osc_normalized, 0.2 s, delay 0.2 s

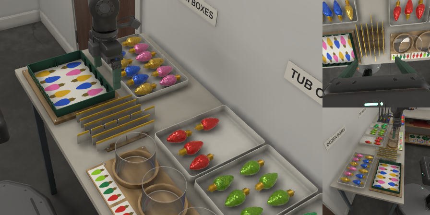R 455 -214 1011, 0 0 -100, 0 -100 0, 110. Base. Camera 54 -1092 1722, 42 63 -66, 85 -53 4

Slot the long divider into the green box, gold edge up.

[0.017, 0.010, -0.096, 0.000, 0.000, 0.000, -0.27, 0.000, 0.000, 0.000]
